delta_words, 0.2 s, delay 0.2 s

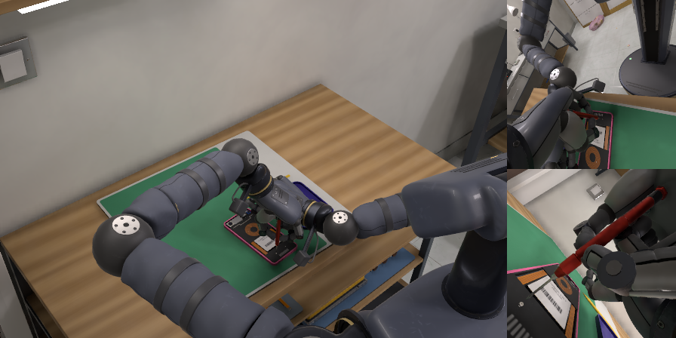R 25 960 978, -51 64 58, -65 -73 22, 0, tips 35 65 102, 21 42 64, 5 40 64, -10 38 59, -22 38 55. L 72 940 848, -10 99 6, -98 -11 14, 0, tips 18 -36 106, 19 -57 108, 6 -45 64, -10 -43 57, -21 -42 52. Base. Camera 1796, 2 66 75, 100 -2 0

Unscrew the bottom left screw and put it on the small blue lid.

R right 0t499500500i500500501m500500500r500500500l500500500 L left 1 down 2 ccw 2t500497498i501503498m500501502r500501501l500501501
